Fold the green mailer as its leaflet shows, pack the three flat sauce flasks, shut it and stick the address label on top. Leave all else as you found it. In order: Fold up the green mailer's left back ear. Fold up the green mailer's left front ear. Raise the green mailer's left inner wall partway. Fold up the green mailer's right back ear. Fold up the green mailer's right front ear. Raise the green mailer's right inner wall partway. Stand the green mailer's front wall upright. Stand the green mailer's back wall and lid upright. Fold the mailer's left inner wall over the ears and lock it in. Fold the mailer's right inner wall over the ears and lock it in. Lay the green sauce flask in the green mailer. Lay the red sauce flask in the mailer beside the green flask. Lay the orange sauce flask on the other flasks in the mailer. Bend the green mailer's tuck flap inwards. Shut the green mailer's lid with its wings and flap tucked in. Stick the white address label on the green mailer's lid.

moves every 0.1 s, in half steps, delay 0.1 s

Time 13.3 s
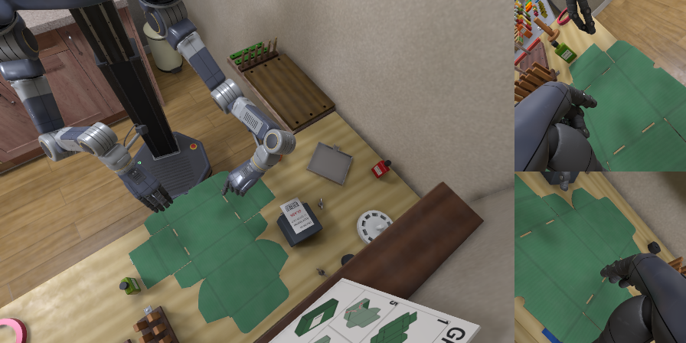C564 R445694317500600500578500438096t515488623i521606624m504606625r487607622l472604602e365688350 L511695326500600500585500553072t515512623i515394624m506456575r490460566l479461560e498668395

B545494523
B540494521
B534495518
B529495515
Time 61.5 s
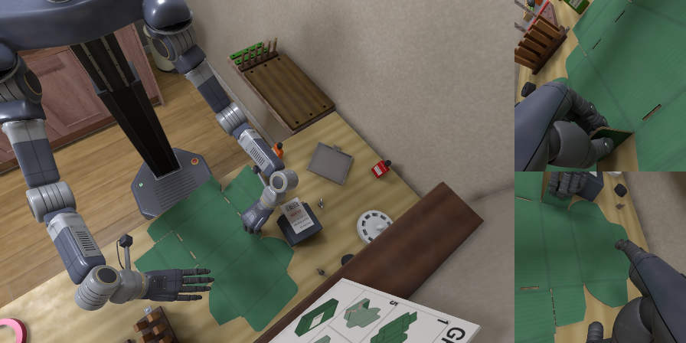C564 R463702257500600501600500507096t516522606i527643596m504653602r482645597l462623585e383668304 L520723304508599489581500559000t516459625i521446625m504447625r488449621l473450609e499681386

hold
Lt500484494i499508497m500505498
R498500501 L498496501t500494498i500503499m501502499r500501500
R500500500 L498492501t500501500i500499500m501499500r500499500l500499500
R500502500 L497486503t500502500i500498500m500498500r500498500l500497500
R500504500498502500500 L497478505t500503500i500497500m500497500r500497500l500496500
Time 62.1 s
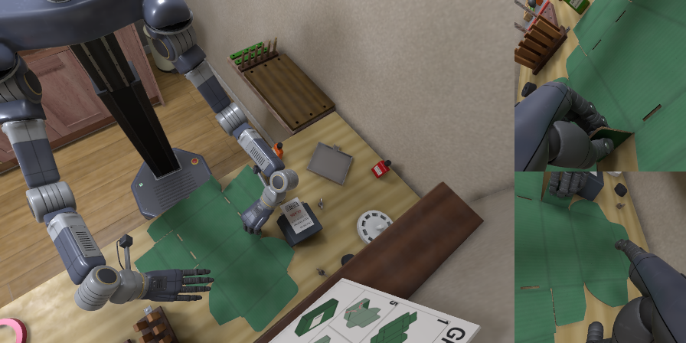C564 R463703257500600501600500507096t516522606i527643596m504653602r482645597l462623585e383668304 L520722304509599489581500559001t515461625i521445625m504446625r488448621l473449609e499681386

R500506498500504500500 L494464507t500504500i500496500m500496500r500495500l500495500
R503506497500504500500 L494452507t500511500i500489500m500489500r500491500l500487500
R505508495500504500500 L487456509501490502500t500518500i500482500m500482500r500482500l499481501
R505512495500506500500 L481468512501476504500t500524499i500476500m500479500r500478501l499475501
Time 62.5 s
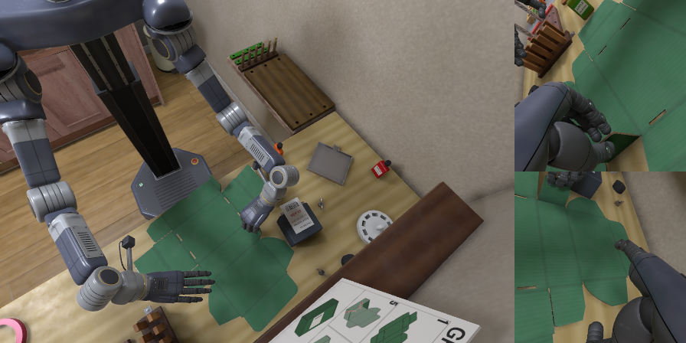C564 R464704256500600500600500504096t516522606i527643596m504653602r482645597l462623585e384668304 L519714305509599488580500560016t515469625i521437625m504438625r488441621l472439609e499681387

R505512495498508500500 L470482513501460504500t500526499i500474500m500478500r500475501l500473499
R505514495498508500500 L464492514503446505500t500527500i500474500m500477501r500472500l500477496
R506516493500506500500 L459496517502440507500t500520500i500482500m500475500r500477500l501484495
R506516491500508500500 L459498517502440507500t500514499r500483499l501490496
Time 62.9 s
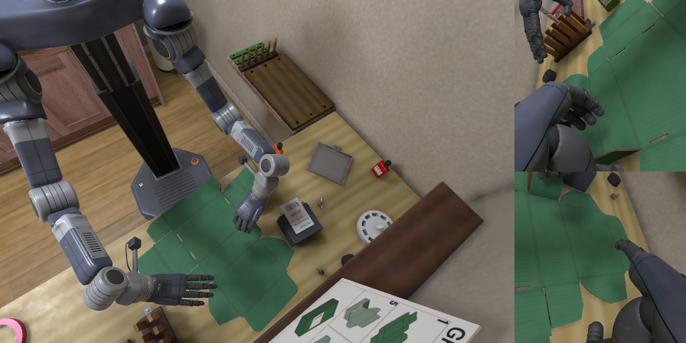C564 R465708254500600500600500499096t516522606i527643596m504653602r482645597l462623585e385668304 L513711308508599493556501583080t515501625i521404626m504410626r488408622l472407608e490690394

R506516491500508498500 L459498515502440507500i500496499
R508518494500508498500 L459498515502440507500l499493497
R508518494498508500500 L461498517501440506500
R506516493498506500500 L461498517501440506500i500497499
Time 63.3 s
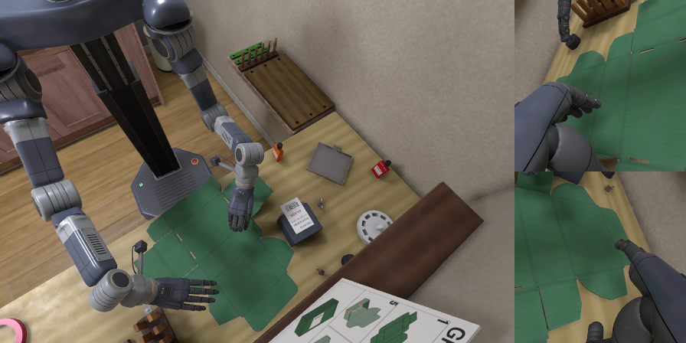C564 R467712252500600501600500493096t516522606i527643596m504653602r482645597l462623585e387668305 L504710311505600497513502599096t515510624i521399626m504396626r488396622l472398604e478697400

R503516495500504500500 L461500517502442507500
R503518497500504500500 L464504514502446507500
R502520499 L472522512501458504500
R500520500500502500500 L484544508501472502500
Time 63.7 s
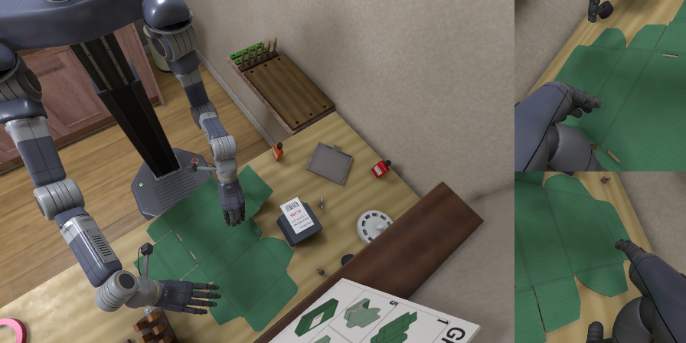C564 R468716250500600500599500490096t516522606i527643596m504653602r482645597l462623585e389667305 L497711315501600499472501596096t515510624i521398625m504396626r488396622l472399604e469699405

R500518502 L490562506501486502500
R499518504 L495570503
R499514504 L498560501
R500510502 L500544502
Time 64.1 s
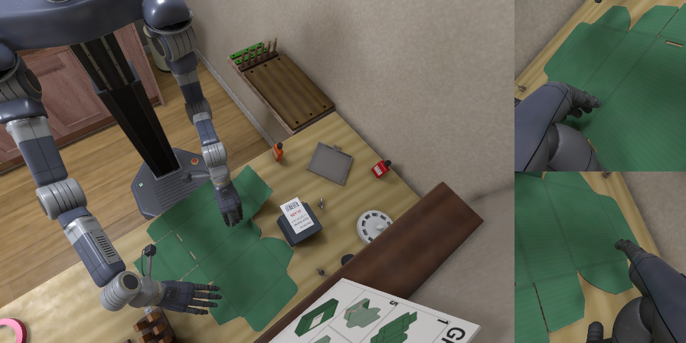C564 R468720250500600501599500489096t516522606i527643596m504653602r482645597l462623585e389668306 L495725315500600500463500593096t515510624i521398625m504396626r488396622l472399604e464700410

R498506501 L500528502
R498502501 L500516502
L500506502
hold
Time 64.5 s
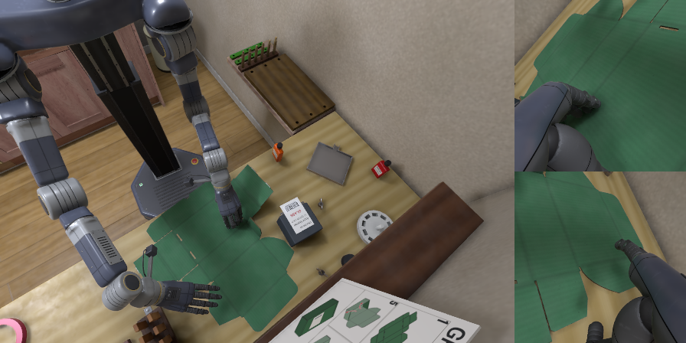C564 R468722250500600501599500489096t516522606i527643596m504653602r482645597l462623585e390668306 L495730315500600500463500593096t515510624i521398625m504396626r488396622l472399604e463701411

R499498504
hold
L500500502
L500504502
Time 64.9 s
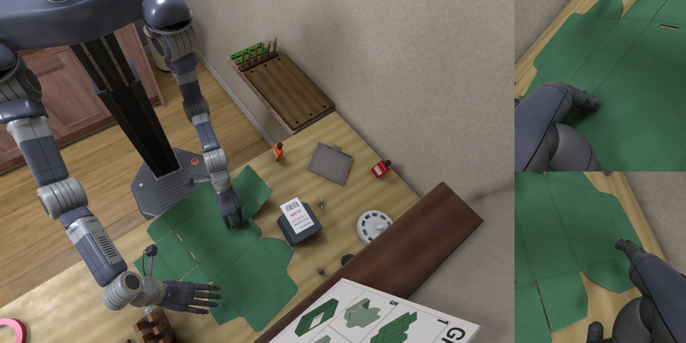C564 R469722250500600500599500489096t516522606i527643596m504653602r482645597l462623585e390668306 L495730315500600500463500593096t515510624i521398625m504396626r488396622l472399604e463701411

L500510502
L500514502
L498518501
L497522503
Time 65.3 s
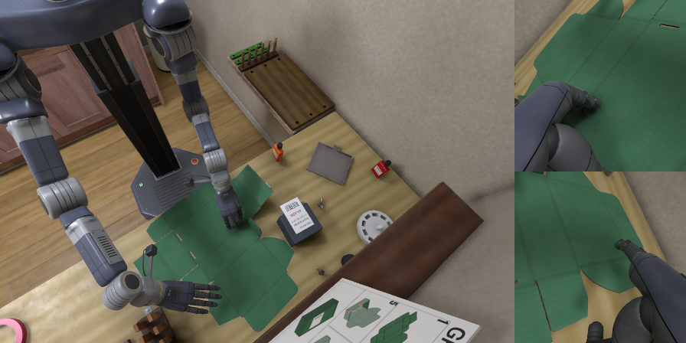C564 R468722250500600500599500489096t516522606i527643596m504653602r482645597l462623585e390668306 L495731315501600499463502593096t515510624i521398625m504397625r488396622l472399604e462701412

L497526503
L499532504m500498501
L499536504
L497540505t500497501m500496501
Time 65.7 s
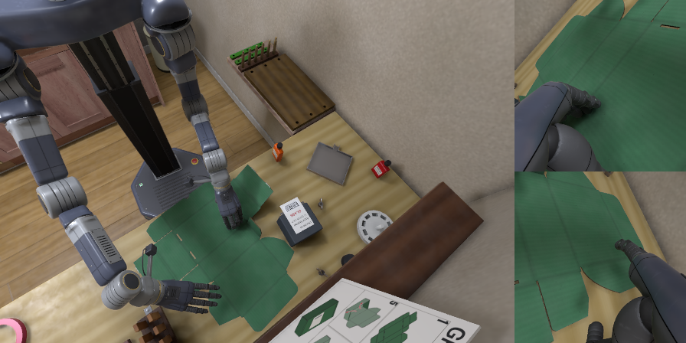C564 R468722251500600500599500489096t516522606i527643596m504653602r482645597l462623585e390668306 L495732315502600497463504593096t515513623i521398625m504399624r488396622l472399604e462701412

L496542507t500496501
Lt500494502m500494502
Lm500493502
Lt500493502m500492502
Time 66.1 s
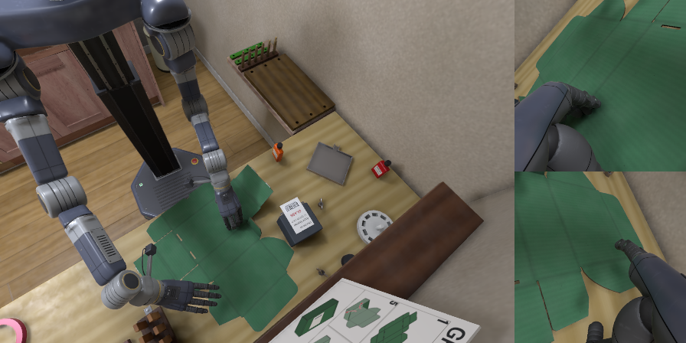C564 R468722251500600500599500489096t516522606i527643596m504653602r482645597l462623585e390668306 L495732314502600497463504593096t515513623i521398625m504400624r488396622l472399604e462701412

Lt501492502
R503506497 L498544508m500491501
R503526497 L498546508t501492502m500490501
R502546499 Lt501491503
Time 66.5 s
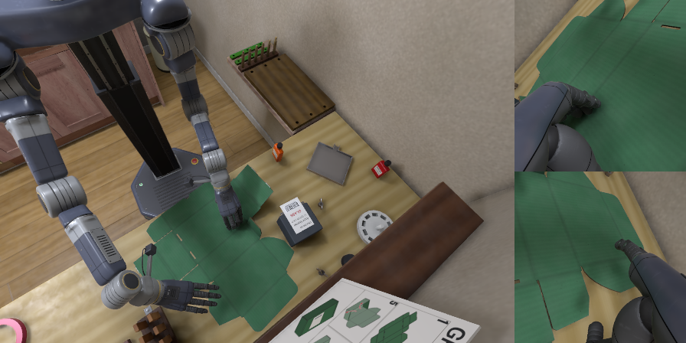C564 R468724251500600500599500489096t516522606i527643596m504653602r482645597l462623585e391668306 L495732315502600497463504593096t515513623i521398625m504399625r488396622l472398604e462701412

R504560499 Lt501490503m499489501
R506560499
R508546502 Lt501490503m499489501
R511530505 Lm499488501
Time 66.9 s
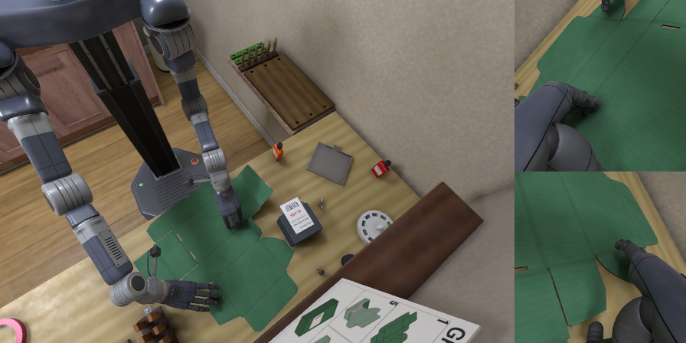C564 R468735251500600501599500489096t516522606i527643596m504653602r482645597l462623585e395667308 L495732315502600496463504593096t515512623i521398625m504398625r488396622l472398604e462701412

R515516506 Lt501489503
R517508506 Lm499487500
R515510508 L499548504
R513510505t502501500
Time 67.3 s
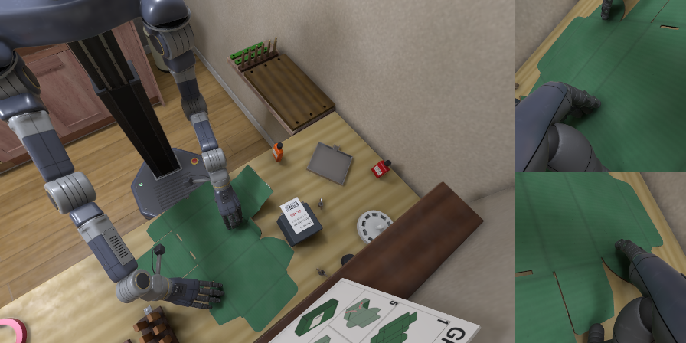C564 R470736253500600500599500489096t514520606i527643596m504653602r482645597l462623585e396666308 L495731315503600496463504593096t515510624i521398625m504397626r488396622l472398604e462701412

R509508504 Lm499487499
R508504502
R504498499 Lm499487498
R503490497
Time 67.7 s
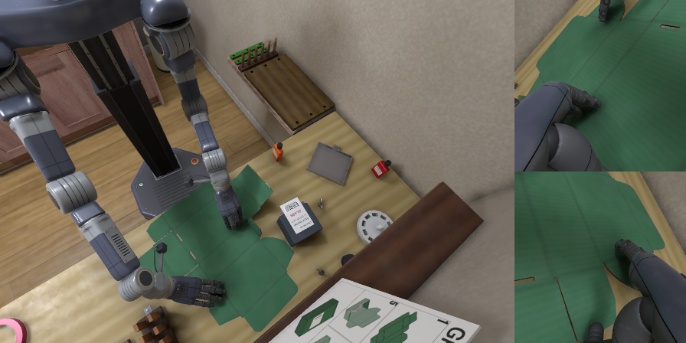C564 R471735254500600500599500489096t516521606i527643596m504653602r482645597l462623585e396667309 L495732315502600497463503593096t515512623i521398625m504389625r488396622l472398604e462701412

R504480499 Lt501488503m500497500
R507474504e483504496 Lm500501501
R511468507 Lm500504501
R514466510 Lt501491503i501500500m501508502
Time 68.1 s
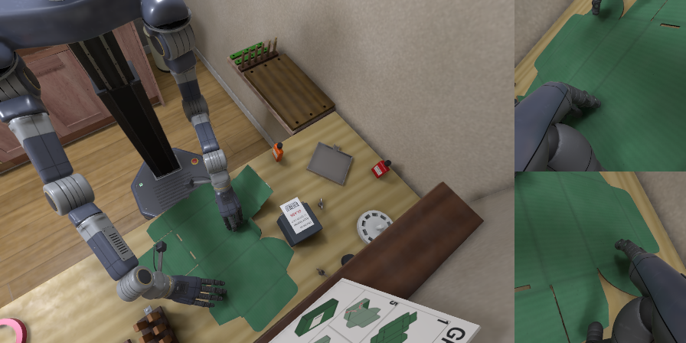C564 R472730254500600500599500489096t517521606i527643596m504653602r482645597l462623585e393668308 L495732315501600498463502593096t515513623i521398625m503385624r488396622l472398604e463701411

R518470513 L496546507t500487503i500504501m501511502
R518476513 Lt500480505i500507502m501513503
R513486507 Lt500478505i500507502m501513503
L495548511t500482505i500504501
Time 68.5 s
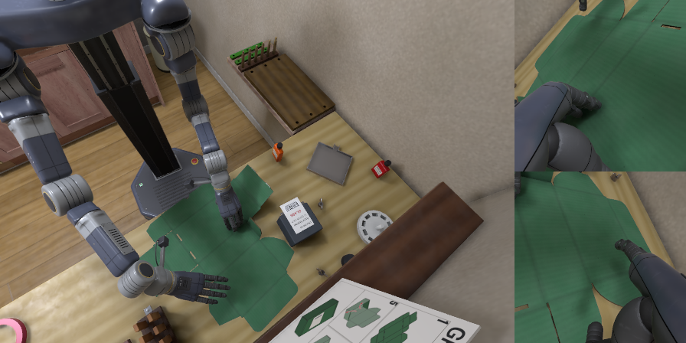C564 R475724257500600500599500489096t517521606i527643596m504653602r482645597l462623585e393669308 L495732314502600497463503593096t514513622i520400626m503387624r488396622l472398604e463701411

Lt501487504i500502500m501511502
Lt500489504i501500500m501509502
Lt500491504i500499500m501508502
Lt500492504i500498500
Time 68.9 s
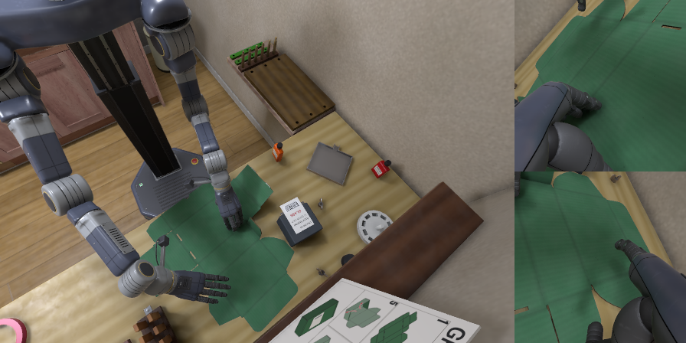C564 R475724257500600500599500489096t517521606i527643596m504653602r482645597l462623585e393668308 L496732314502600497463504593096t515514622i521400626m503390624r488396622l472398604e463701411

R504502499 Lt501490504
R507504498 Lt501487504i500501500
R507504498 Lm501507502
Lt501486504
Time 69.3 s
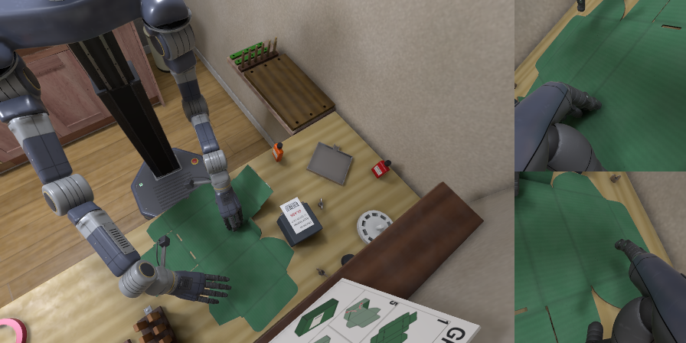C564 R476724257500600500599500489096t517521606i527643596m504653602r482645597l462623585e394668308 L496732314502600497463503593096t514515622i520401626m504390624r488396622l472398604e463701411

Lt501481505i500503501m501509502
R502502499 Lt501476505i500505501m501510502
Li500506501
R491504487 Lt501477505i500506501
R475510475 Lt501479505i500506502
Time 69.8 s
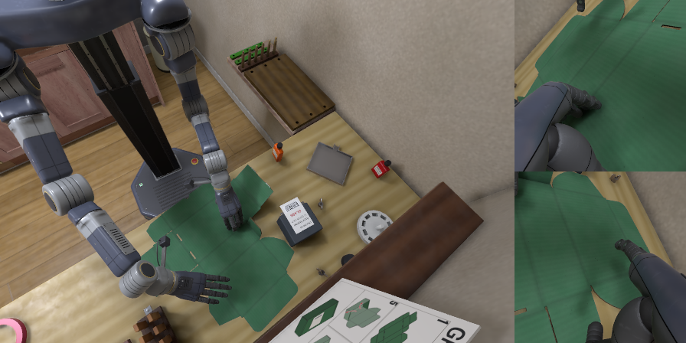C564 R476724256500600500599500489096t517521606i527643596m504653602r482645597l462623585e393668308 L495732314501600497463503593096t515514622i520399626m504390623r488396622l472398604e463701411

R468528470 Lt501481504i500505501m500509502
R472550473 Lt500483504i500504501
R484554482 Lt501484504i500503501m501507502
R498544493 Lt501485504
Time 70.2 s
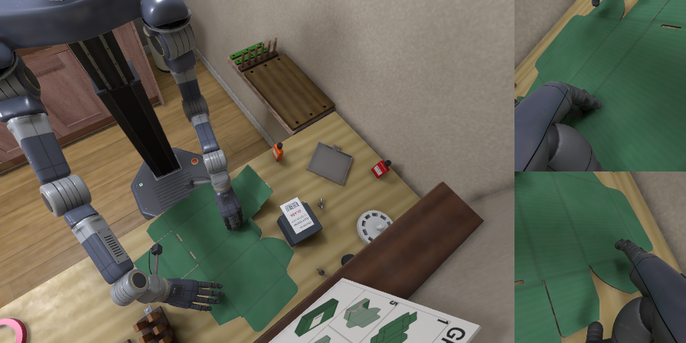C564 R469732251500600501599500489096t517521606i527643596m504653602r482645597l462623585e394666307 L495732314502600497463503593096t514514622i520399626m503391623r488396622l472398604e463701411

R508530502 Lt501486504
R511520507 Lt501485504
R515510508 Lt501481505i500504501m500508503
R514510512 Lt501482505
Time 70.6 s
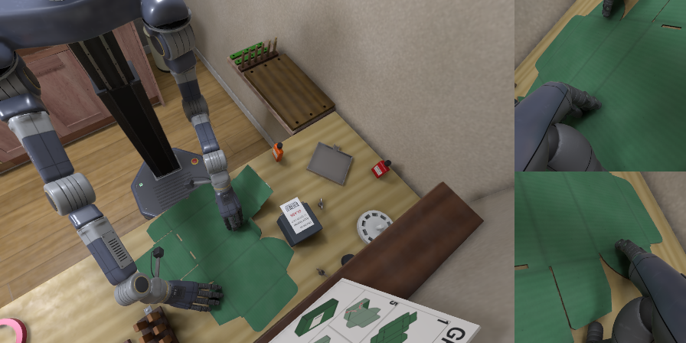C564 R470736251500600500599500489096t516520606i527643596m504653602r482645597l462623585e397664307 L495732314502600497463503593096t515514622i521400626m504391623r488396622l472398604e463701411

R516510512 Lt501484504i500503501m501507502
R514510512 Lt501486504i500502501
R512508509 Lt501488503i501501500
R512506509 Lt501486504i501502501
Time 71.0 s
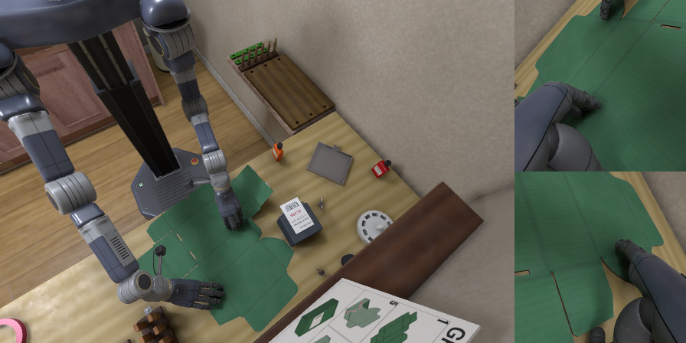C564 R471736252500600500599500489096t512517606i527643596m504653602r482645597l462623585e397665308 L495732314502600497463503593096t514514622i520400626m503391623r488396622l472398604e463701411

R510500509 Lt501485504
R510494509 Lt501481505i500503501m501508503
R512484509
R514476510
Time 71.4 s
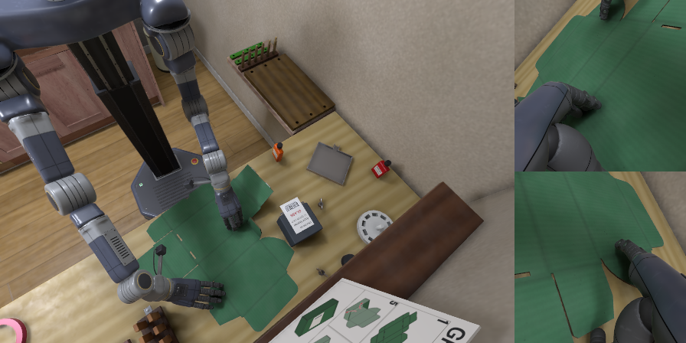C564 R471735252500600500599500489096t511517607i527643596m504653602r482645597l462623585e396666308 L495732314502600497462503593096t514514622i520400626m503392624r488396622l472398604e463701411

R517470514 Lt501484504i501502500m501507502
R522464518 Lt501486504
R526466521 Lt501487504i501501500m501506502
R527474523 Lt501484504i500502500m501507502
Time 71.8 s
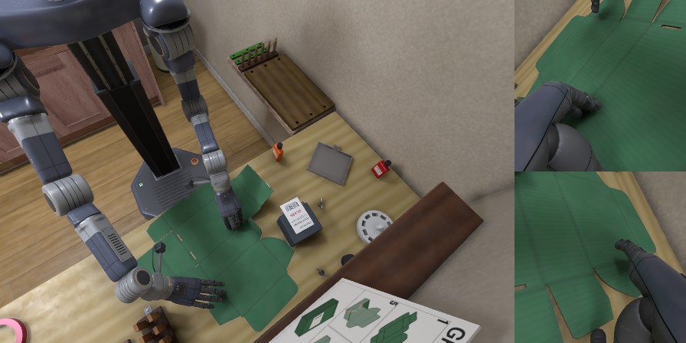C564 R473727254500600500599500489096t511517607i527643596m504653602r482645597l462623585e394668308 L495732314502600497462503593096t514514622i520401626m503392624r488396622l472398604e463701411

R522488520 Lt501480505i500503501m501508502
R516502512 L495550511t501482505i500502501m501507502
R510510509 Lt501486504i501500500
Lt501489504i501500500m501506502
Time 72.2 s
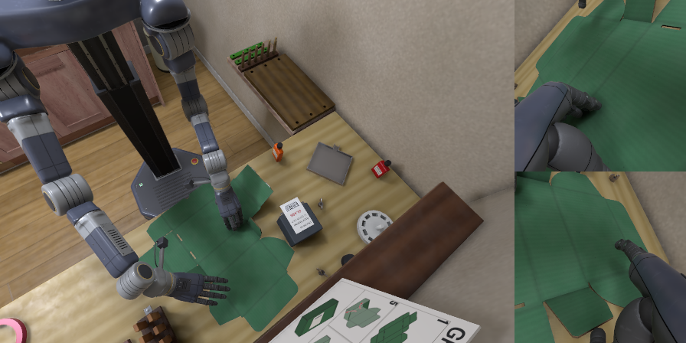C564 R475723256500600500599500489096t512517606i527643596m504653602r482645597l462623585e394668308 L495732314502600497462504593096t514513622i520401626m503391624r488396622l472398604e463701411

Lt501490503i501499500
Lt501488504i501500500
R507508504 Lt501482505i500503501m501507502
R502500500 Lt501479505i500505501m501508502
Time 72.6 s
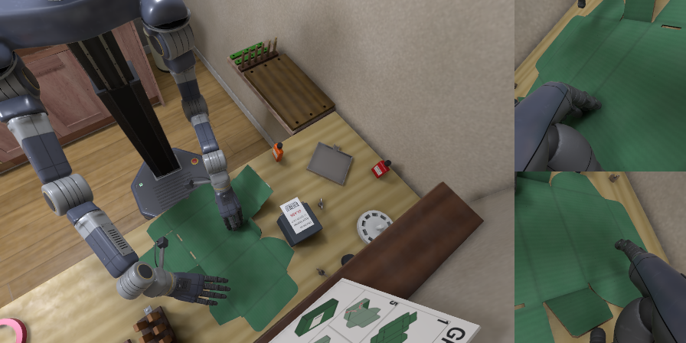C564 R475723256500600500599500489096t512518606i527643596m504653602r482645597l462623585e394668308 L495732314502600497462503593096t514514622i520400626m503392624r488396622l472398604e463701411

R493506488500500498500 Lt501482505i500504501
R484516473499500494500 Lt501486504i500502501m501507502
R481534469498502491500 Lt501489503i500501500m501506502
R484550473498502491500 Lt501490503i501500500
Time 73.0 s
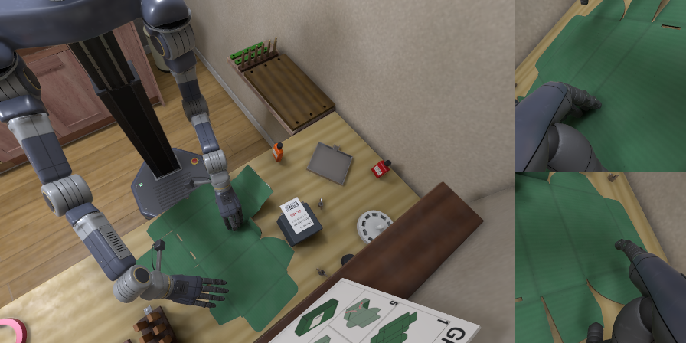C564 R472725252503600500599497489096t516521606i527643596m504653602r482645597l462623585e393668307 L496732314502600497463503593096t514514622i520400626m503391623r488396622l472398604e463701411

R493556488499500494500 Li500499500
R504546499499500496500 Lt501486504i500501500m501506502
R518522513499500496500 Lt501481505i500504501m501508502
R528496521499500496500
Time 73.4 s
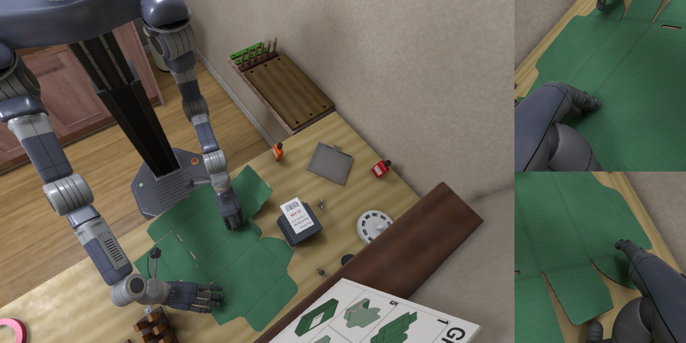C564 R471735250508600499599492489096t517521606i527643596m504653602r482645597l462623585e395668308 L496732314502600497463503593096t514515622i521400626m503392623r488396622l472398604e463701411

R531472524499500494500 Lt501482504i500504501m501507502
R531456524500500492500e475522510 Lt501486504i500502500
R535454527498504489500 Lt501489503i500501500m501506502
R541462533499510487500 Lt501487503
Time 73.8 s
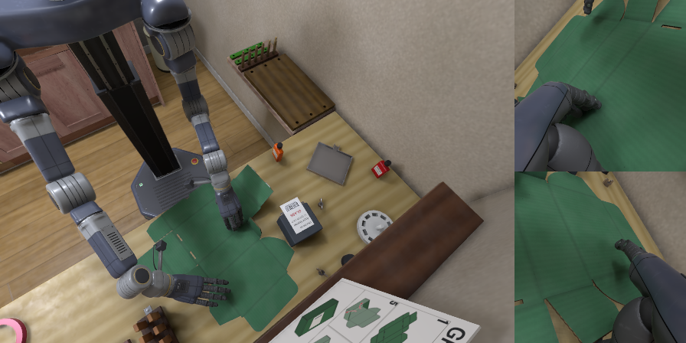C564 R477728256514599498598486489096t517521606i527643596m504653602r482645597l462623585e391673311 L496732314502600497463503593096t514514622i521400626m503392623r488396622l472398604e463701411

R546476538499512487500 Lt501487504
R550490541498514489500 Lt501488504
R552508541500514498500 Lt501489503i501500500
R551526537502514507500
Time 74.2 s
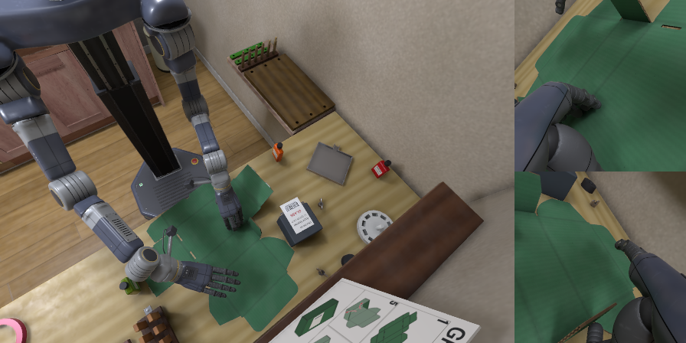C564 R487723264522598495595478479096t516521606i527643596m504653602r482645597l462623585e391678316 L496732314502600497463503593096t514514622i520399626m503392623r488396622l472398604e463701411

R542540529503512513500 L495550511t501491503
R534550523504512515500 Lt501492503i500499500
R523548516503510513500 Lt500493503m500505502
R513536507 Lt500493503i500498500
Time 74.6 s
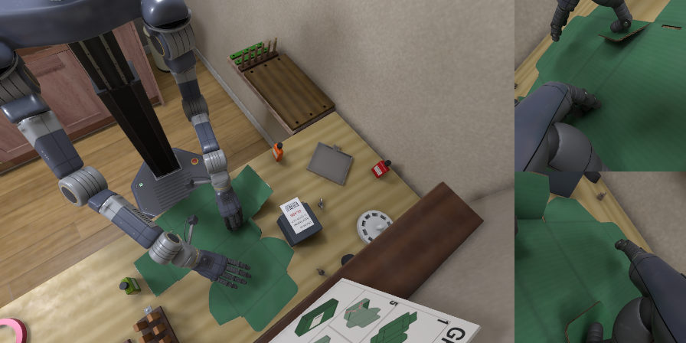C564 R495732271512599497595488470096t516521606i527643596m504653602r482645597l462623585e399675318 L496732314502600497463504593096t515514622i521399626m504392623r488396622l472398604e463701411

R506522501500502502500 Lt500494503
hold
Lt501492503i500499500m501506502
L495552511t501487504i500502501m501507502
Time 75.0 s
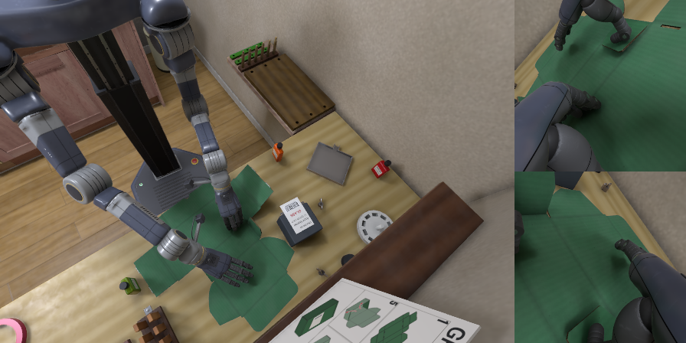C564 R496733271510599496594489468096t515520606i527643596m504653602r482645598l462623585e401674318 L495732314502600497463503593096t514515622i520399626m503391623r488396622l472398604e463700411

L495552511t501481505i500505501m501509502
R495500495501496496500 Lt501481505
R488476489500492492500 Lt501484504i500503501m501509502
R474450473497488487500 Lt501486504i500501500m501508502
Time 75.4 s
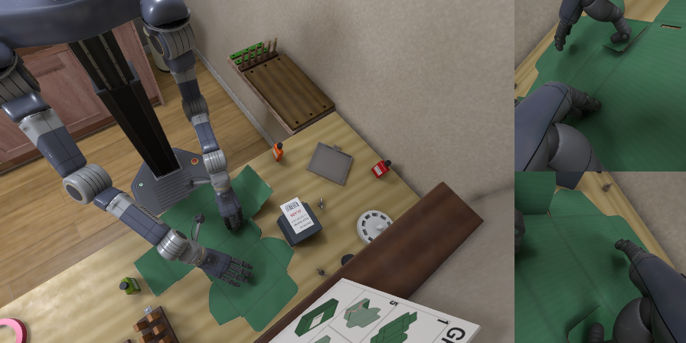C564 R495732271512599497595488470096t516521606i527643596m504653602r482645598l462623585e398676318 L496732314502600497463503593096t514514622i520401626m503392623r488396622l472398604e463701411

R454440460496484485500 Lt501487504i500499500m501507502
R437452462498482489500
R428474474500482500500 Lt500482505i500503501m500508503
R423490502500482508500e446518495 Lt500483505i500503501
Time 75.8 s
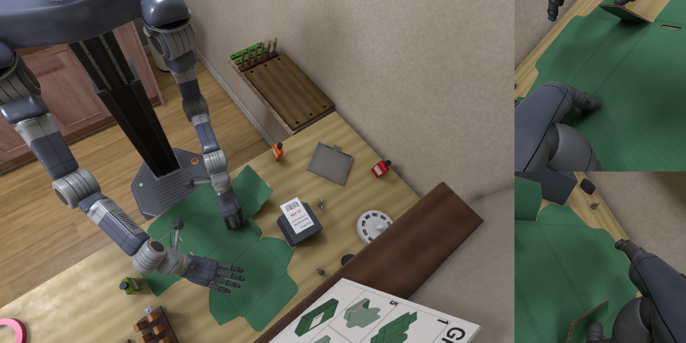C564 R484721264521598496596479482096t517521606i527643596m504653602r482645598l462623585e387679315 L496732314502600497463503593096t515515622i520400626m503392623r488396622l472398604e463701411

R418502533501482513500 Lt501485504i500502500m501508502
R413506553501482513500 Lt501487504i500501500m501507502
R412506557502482511500 Lt501489504i501500500
R412506557502484511500 Lt501490504i501498500m501506502
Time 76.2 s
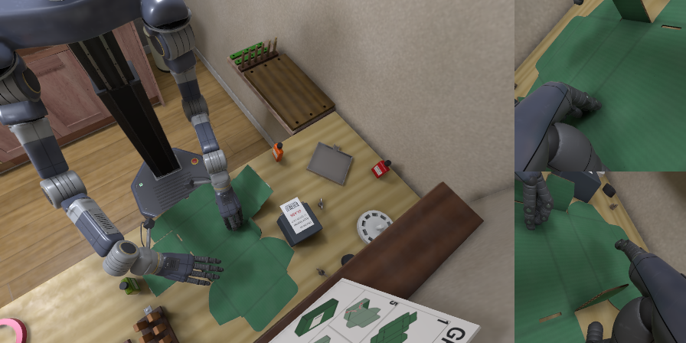C564 R465720272514599498599486495096t517521606i527643596m504653602r482645598l462623585e373687321 L496732314502600497463504593096t514514622i520401626m503392624r488396622l472398604e463701411

R412508557501484513500 Lt501491503
R414508557503482515500
R414508557503482513500 Li500499500
R422518551502484511500 Lt500492503i500498500m500505502
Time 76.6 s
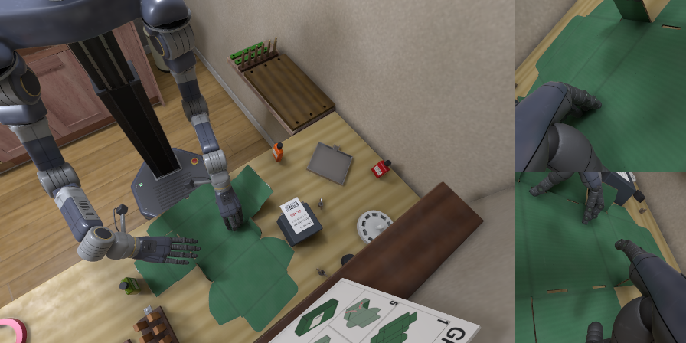C564 R445721284506600499599494508096t517521606i527643596m504653602r482645598l462623585e364694333 L496732314502600497463504593096t515514622i521400626m504392623r488396622l472398604e463701411

R434532542502486511500 Lt500493503
R458546527502490509500
R487556511 Lt501494502
R502544500 Lt501492503
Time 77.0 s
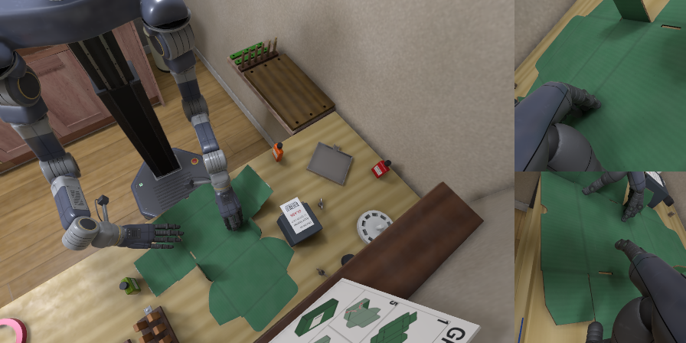C564 R432728292501600500599499517096t517521606i527643596m504653602r482645598l462623585e361698342 L495732314502600497463503593096t514515622i520399626m503391623r488396622l472398604e463701411

R504522499 Lt501488504i500501501m501507502
Lt501487504
Lt501487504
Lt501484504i500502500m501508502
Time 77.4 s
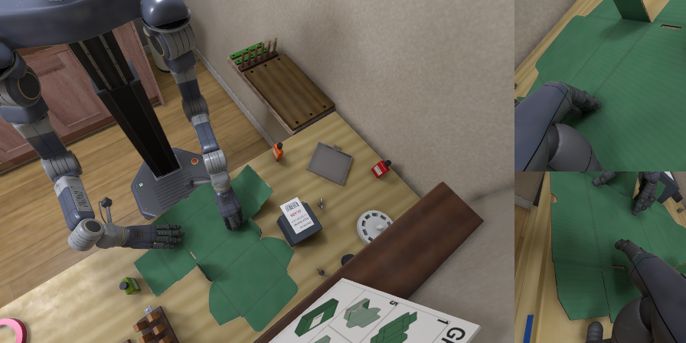C564 R432732293501600500599499517096t517521606i527643596m504653602r482645598l462623585e361698343 L496732314502600497463503593096t514514622i520400626m503392623r488396622l472398604e463701411

R505506497 Lt501483505i500503501
R504514499 Lt501484504
R506520501 Lt501482505i500503501
R510526502 Lt501480505i500504501m501509502
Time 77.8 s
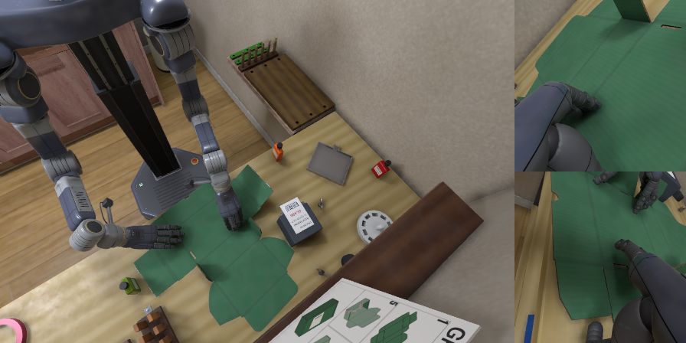C564 R432735293501600500599499517096t517521606i527643596m504653602r482645598l462623585e361698343 L496732314502600497463503593096t514514622i520400626m503391623r488396622l472398604e463701411

R513520505
R516510510
R516508510 Lt501483504i500504501m501509502
R514508510 Lt501486504i500503501m501508503
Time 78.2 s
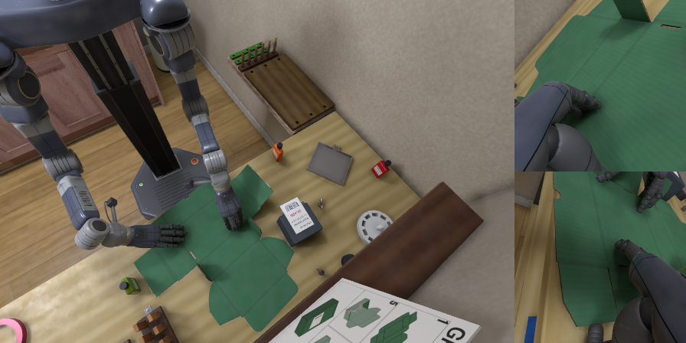C564 R434736294500600500599500517096t515519606i527643596m504653602r482645598l462623585e362698344 L495732314502600497463503593096t514514622i520399626m503391623r488396622l472398604e463701411

R513506507 Lt501487503i501502500m501508502
R509504506 Lt501485504i501503501
R509498504 Lt501483504i500504501m501509502
R509492504 Lt501480505i500504501
